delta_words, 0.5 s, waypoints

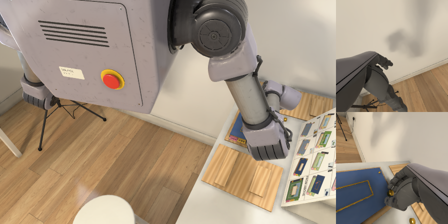R 366 836 752, 1 100 -1, -15 1 99, 20, tips 15 29 125, 22 64 125, 5 64 126, -11 40 66, -27 38 59. L -374 726 1042, 0 100 0, -29 0 -96, 96, tips 15 12 123, 26 -105 124, 5 -106 125, -16 -106 122, -40 -102 103. Base. Camera 1619, -4 73 69, 100 5 0

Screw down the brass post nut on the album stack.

R right 3 up 1 away 1 ccw 59 tipleft 1t500500500i500500500m500501500r500500499l500500500 L right 0 B500500500
